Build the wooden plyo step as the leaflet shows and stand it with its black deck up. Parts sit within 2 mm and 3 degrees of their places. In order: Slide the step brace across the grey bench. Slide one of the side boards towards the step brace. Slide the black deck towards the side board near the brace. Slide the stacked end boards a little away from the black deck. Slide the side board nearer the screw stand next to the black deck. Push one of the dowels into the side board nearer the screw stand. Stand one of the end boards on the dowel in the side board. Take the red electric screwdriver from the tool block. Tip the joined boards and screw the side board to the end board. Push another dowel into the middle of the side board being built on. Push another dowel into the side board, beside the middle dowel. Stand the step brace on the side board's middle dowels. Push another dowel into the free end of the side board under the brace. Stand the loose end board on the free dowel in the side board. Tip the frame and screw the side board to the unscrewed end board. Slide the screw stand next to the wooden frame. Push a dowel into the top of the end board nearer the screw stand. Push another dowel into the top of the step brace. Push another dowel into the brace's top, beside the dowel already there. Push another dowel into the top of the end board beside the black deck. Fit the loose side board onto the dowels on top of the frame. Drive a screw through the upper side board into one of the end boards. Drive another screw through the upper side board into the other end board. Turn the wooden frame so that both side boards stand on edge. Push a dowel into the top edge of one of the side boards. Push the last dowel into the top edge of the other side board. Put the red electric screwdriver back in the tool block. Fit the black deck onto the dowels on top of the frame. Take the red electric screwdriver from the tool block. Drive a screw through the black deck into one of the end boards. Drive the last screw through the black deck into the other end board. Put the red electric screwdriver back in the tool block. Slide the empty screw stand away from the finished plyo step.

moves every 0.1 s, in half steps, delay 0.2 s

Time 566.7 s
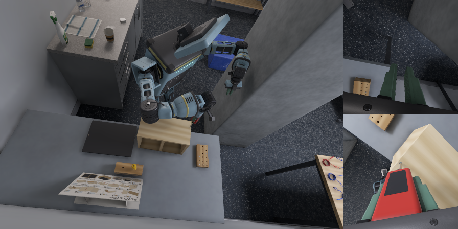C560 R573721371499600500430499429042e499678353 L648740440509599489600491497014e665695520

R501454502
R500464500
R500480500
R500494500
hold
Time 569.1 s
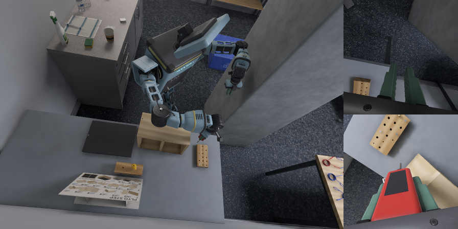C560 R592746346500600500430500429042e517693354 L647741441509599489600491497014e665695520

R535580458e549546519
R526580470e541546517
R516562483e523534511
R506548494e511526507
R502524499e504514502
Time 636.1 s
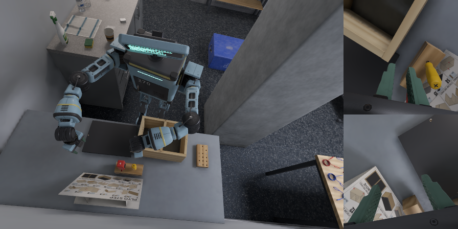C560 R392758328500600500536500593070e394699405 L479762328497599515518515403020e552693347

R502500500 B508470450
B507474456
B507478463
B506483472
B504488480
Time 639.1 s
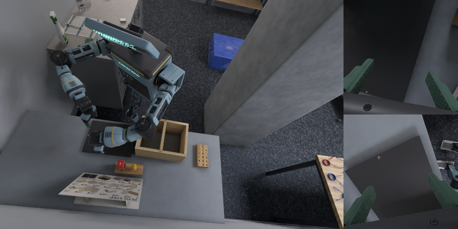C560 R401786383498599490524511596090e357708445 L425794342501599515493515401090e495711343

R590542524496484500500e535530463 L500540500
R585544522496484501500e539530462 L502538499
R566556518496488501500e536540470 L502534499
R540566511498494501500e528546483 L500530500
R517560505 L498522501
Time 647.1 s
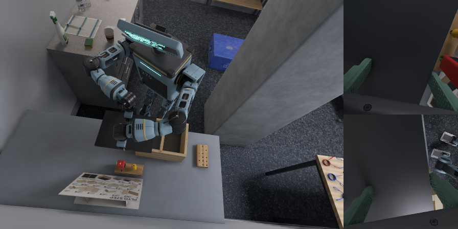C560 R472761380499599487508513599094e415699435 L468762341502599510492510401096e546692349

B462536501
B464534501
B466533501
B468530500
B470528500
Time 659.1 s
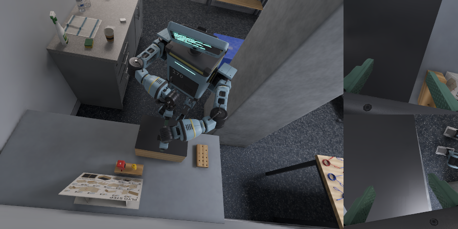C560 R528753382497599485511515598090e469695438 L524754340502599515488515402090e594692359

B516478520
B519476523
B521474526
B523471528
B524468530
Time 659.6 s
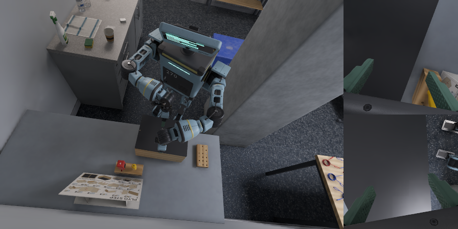C560 R521753378498599485504515599090e457695428 L520754336500599515495515401090e589692360

B525466532
B527465534
B528465534
B529464534
B529463535
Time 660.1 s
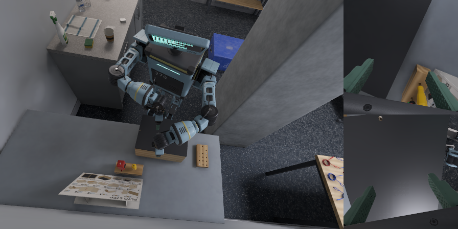C560 R510753371500599485491515599090e441695413 L514754329499599515507515401090e580692362

B529463536
B528464535
B528465534
B527466533
B525468531
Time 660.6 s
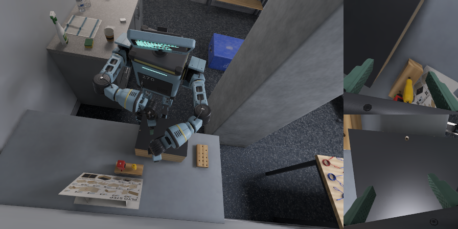C560 R500753361502599486478515596090e425695394 L509754321497599515521515403090e570692361

B524469530
B522471528
B520474525
B518477522
B515480519
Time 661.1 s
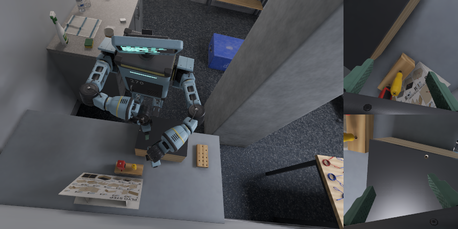C560 R493753353504599486468515594090e416695379 L507754313495599514531515406090e563692361

B512483516
B510487513
B507491509
B504494505
hold
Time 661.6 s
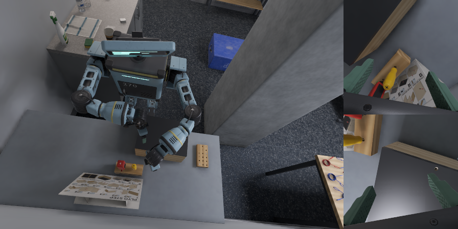C560 R488753347505599486462515591090e411695368 L505754309494599514537515408090e558692360

hold
hold
hold
hold
hold
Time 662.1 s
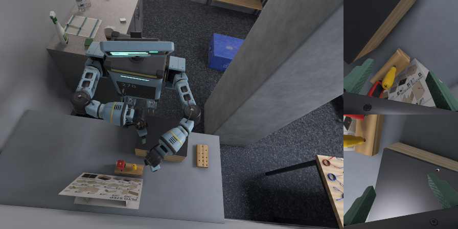C560 R488753346505599486461515591090e410695367 L505754308494599514538515409090e558692360

hold
hold
R475500501 L488498500498504500482
R449498502502500500500 L474496499498508500500
R426496504504502501500 L457494500496512499500
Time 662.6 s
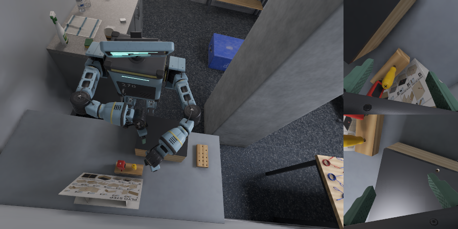C560 R486753346505599486461515591090e408695367 L504754308494599513537515408088e557692360

R413496506506502501500 L449494500496514499500
R405496508506502503500e415494518 L441492499494516499500
R403496508504502503500e412492524 L437492498494518499500
R399496507504502501500e411496530 L433490499494520499500
R397498507506502501500e412500536 L433492499494520499500
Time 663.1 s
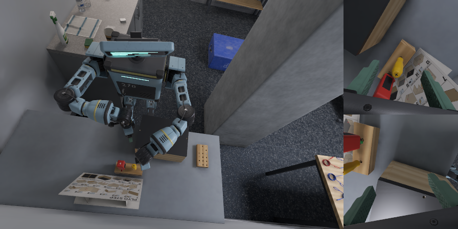C560 R465752348504599490462511592090e391695369 L492753308496599510525511404072e549692358

R399494507506502503500 L433488499492518498500
R401496507506502503500 L435490500492518498500
R401496507506500503500 L435492500494520499500
R399496507506500503500 L435494500494520499500
R397496505506502503500 L437504498494518499500
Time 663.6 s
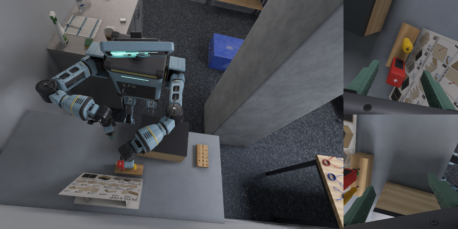C560 R437751350502600494463507593090e366695380 L473750308499600505507505400072e533691357

R401496507506502501500e438498559 L443518499494516499500
R409496507504502501500e446496557 L462532499496512499500
R418496504504502503500 L480540498498506500500
R432498503504502503500 L492536498498502500500
R449496502 L498526500
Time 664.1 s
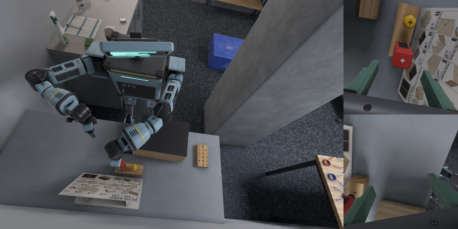C560 R408750352501600499465501593090e346695398 L459756308500600501493501400072e516696359

R471498503502500500500
L500504500
hold
hold
hold
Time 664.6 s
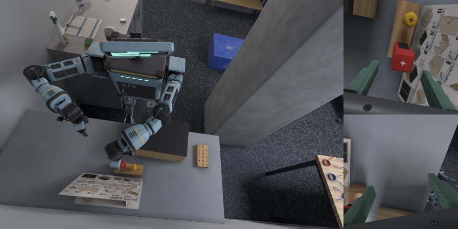C560 R401749353501600500465500594090e342696403 L459760308500600500492500400072e516697359

hold
L500498500
R502498500 L502496500
hold
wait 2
L498524498504502503500
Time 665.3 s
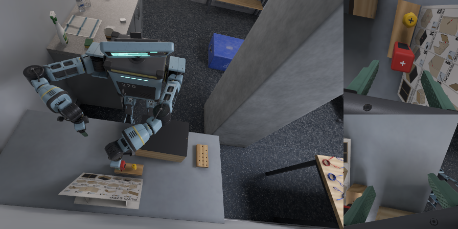C560 R401749353500600500465500594090e343696403 L459759308500600500492500400072e516697359

L498550498506502503500
L500566498506502501500
L500568498504502501500
L498568500
L498566502
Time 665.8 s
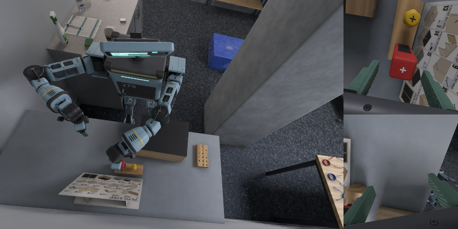C560 R401749353500600500465500594090e343696403 L459770308499600504491504400072e513705360

L500556502
L500546500
L500526500
L500508500
hold
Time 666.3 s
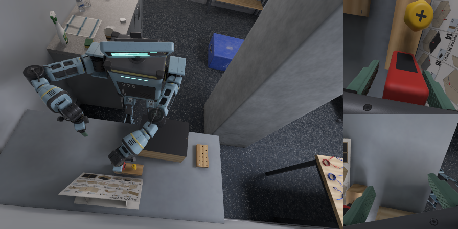C560 R401749353500600500465500594090e343696403 L458785308498600504491504400072e510713361

hold
L500500500500500500460
L500500500500500500460
L500500500500500500460
L500500500500500500460
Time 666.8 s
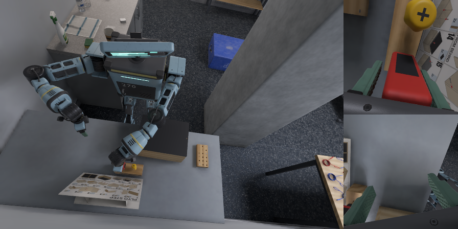C560 R401749353500600500465500594090e343696403 L458786308498600504491504400055e510714362

L500500500500500500490
L500500500500500500490
L500498500500500500490
L500484500
L500464500
L500444498
L500428498
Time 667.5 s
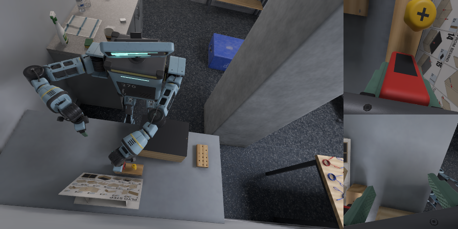C560 R401749352500600500465500594090e343696403 L458784308498600504491504400042e511712361

L502418498
L503416496496498499500
L500430498494498499500
L500448500494498497500
L500472500
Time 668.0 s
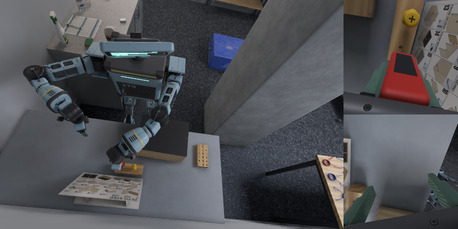C560 R401749353500600500465500594090e343696403 L459764307499600502491502400042e515700359

hold
hold
hold
L507474507
L511448514e527460499
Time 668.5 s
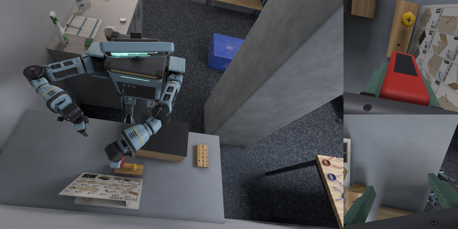C560 R401749353500600500465500594090e343696403 L459759307500600500492500400042e516698359

L519424520e536446501
L524410525e542442502
L534406525e552442504
L546412525
L572436518502500500500
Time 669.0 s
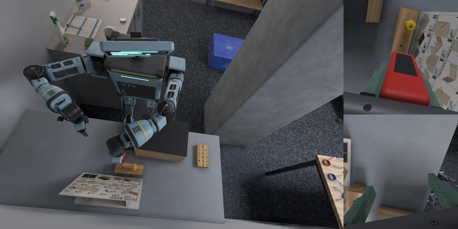C560 R401749353500600500465500594090e343696403 L463744311500600499492499400042e523687359

L593464512
L607486506
L609496503
L608500500
L606500502
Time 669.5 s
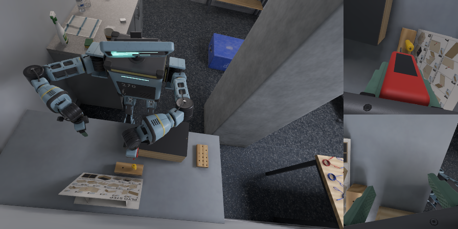C560 R401749353500600500465500594090e343696403 L487729315500600500492500400042e552678361

L605500504e582498528
L607500502
L607500502
L607502502
L607502502
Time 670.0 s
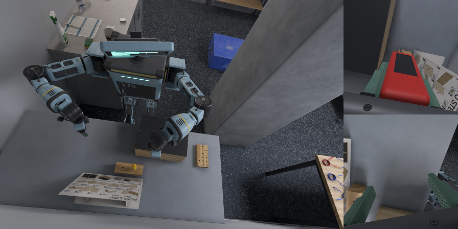C560 R401749353500600500465500594090e343696403 L513730315500600499492499400042e571679368

L607500502502500500500
L607502504
L607506506e553508543
L606512510
L605514514
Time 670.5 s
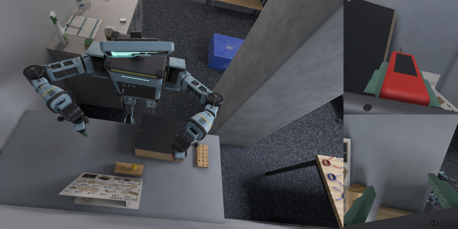C560 R401749353500600500465500594090e343696403 L546731316499600500492500400042e592683380

L602520520
L600524521
L599530525
L596536531
L590542538
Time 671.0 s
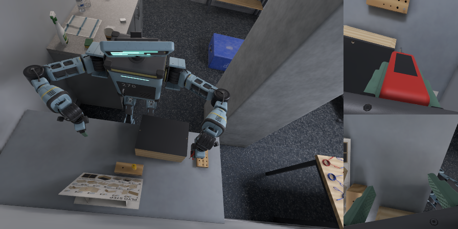C560 R401749353500600500465500594090e343696403 L575737320499600500492500400042e605690393

L584546541
L581552544
L579554546
L577554545
L575556545
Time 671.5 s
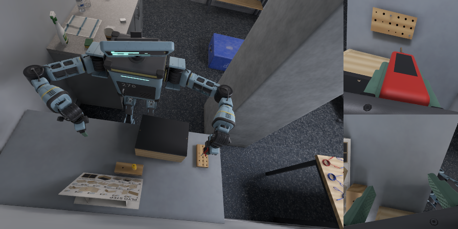C560 R401749353500600500465500594090e343696403 L597749330499600500492500400042e613696406

L563564541
L549566532
L527560517
L511548506
L502524500
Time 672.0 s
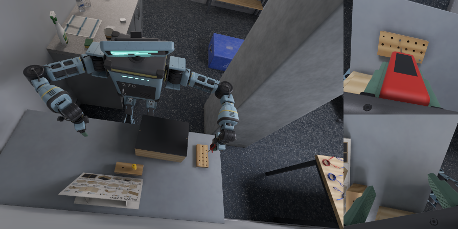C560 R401749353500600500465500594090e343696403 L616767341499600500492500400042e618702418

hold
L498496500500502500500
hold
hold
L502508500
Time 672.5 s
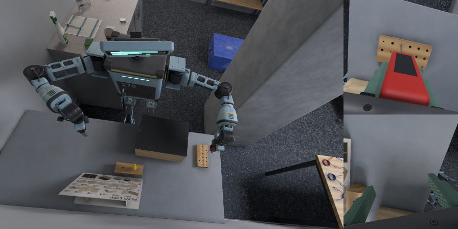C560 R401749353500600500465500594090e343696403 L617773341499600500491500400042e618703418

L504516499
L502512500
hold
hold
hold
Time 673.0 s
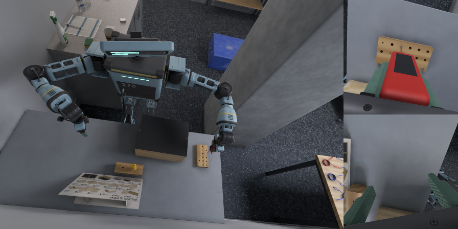C560 R401749353500600500465500594090e343696403 L617775341499600500491500400042e617703417

L500502498
L500508498
L500512500
L500512500
L500512502
L500514502
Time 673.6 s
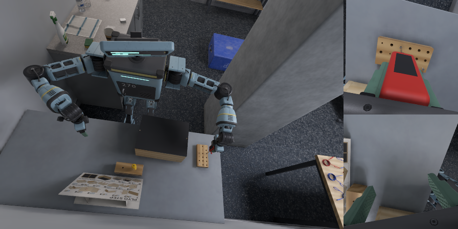C560 R401749353500600500465500594090e343695403 L618777341499600499491499400042e617703416

L500514500
L502516502
hold
hold
L500516502502500500500
